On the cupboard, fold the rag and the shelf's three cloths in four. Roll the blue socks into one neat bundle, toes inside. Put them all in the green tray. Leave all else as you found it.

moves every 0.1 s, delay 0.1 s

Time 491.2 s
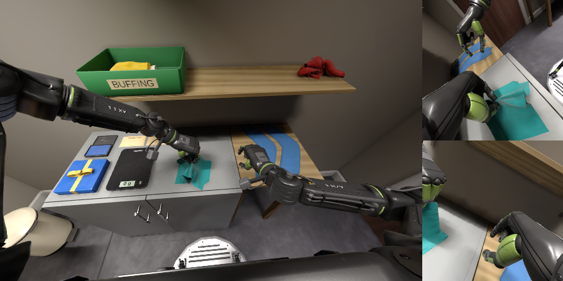C548 R530617333476586544493453588017t515524624i515569625m506543574r490540566l479539560e618583272 L480623331502600500400502498000t516460622i517445623m507455563r490457556l478458551e412523298

L499481497
L499481497500499500500
L500483497500499500500e496492493
L500485497500499500500e494496494
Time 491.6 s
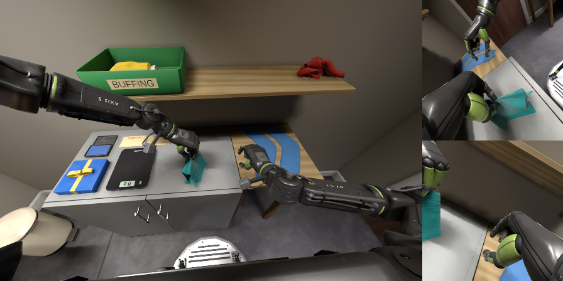C548 R530617333476586544493453588017t515524624i515569625m506543574r490540566l479539560e618583272 L480614330501600500400501496000t516460622i517445623m507455563r490457556l478458551e411518295

L499487498500499500500e495497495
L500489499500499500500e497496496
L500492498e499497498
L499495498e499498499
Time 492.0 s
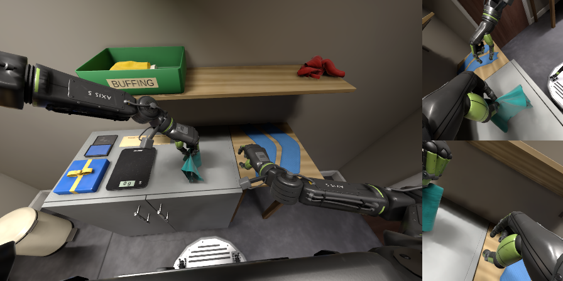C548 R530617333476586544493453588017t515524624i515569625m506543574r490540566l479539560e619583272 L480608329501600500400501494000t516460622i517445623m507455563r490457556l478458551e409515292

Le500499499
Re500497503
L500499499
hold
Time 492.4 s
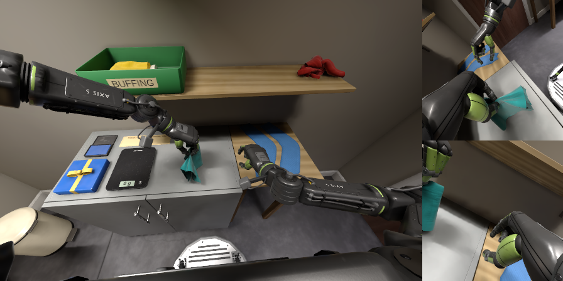C548 R530617333476586544493453588017t515524624i515569625m506543574r490540566l479539560e619582273 L480607329501600499400501494000t516460622i517445623m507455563r490457556l478458551e409514292

L500499499500499500500
L499499499
hold
hold
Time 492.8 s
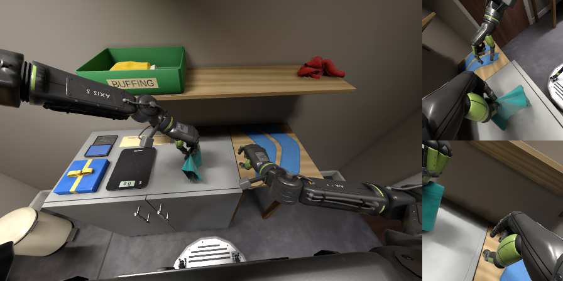C548 R530617333476586544494453588017t515524624i515569625m506543574r490540566l479539560e619582273 L480607329501600499400501493000t516460622i517445623m507455563r490457556l478458551e409514292

hold
hold
hold
hold
